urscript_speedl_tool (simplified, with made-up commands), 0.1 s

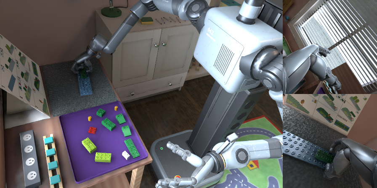R -260 838 1005, 2 100 -8, -99 1 -13, 24, tips 17 18 108, 26 73 109, 6 45 67, -13 42 59. L 129 553 296, -96 -2 27, 27 -8 96, 96, tips 17 13 122, 29 -106 123, 6 -107 125, -18 -107 121. Base. Camera 849, 7 70 71, 99 -10 0

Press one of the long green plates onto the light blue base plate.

right: speedl(in_tool([0.005, -0.001, -0.043, 0.00, 0.00, 0.00]), a=5)
right: rq_move(190)
right: set_thumb([0.000, 0.000, 0.000])
right: set_index([0.000, 0.000, 0.000])
right: set_middle([0.000, -0.004, 0.017])
right: set_ring([0.001, -0.003, 0.011])
left: speedl(in_tool([0.000, 0.000, 0.000, 0.00, 0.00, 0.00]), a=5)
left: rq_move(0)
left: set_thumb([0.000, 0.000, 0.000])
left: set_index([0.000, 0.000, 0.000])
left: set_middle([0.000, 0.000, 0.000])
left: set_ring([0.000, 0.000, 0.000])
set_base([0.000, 0.000, 0.00])
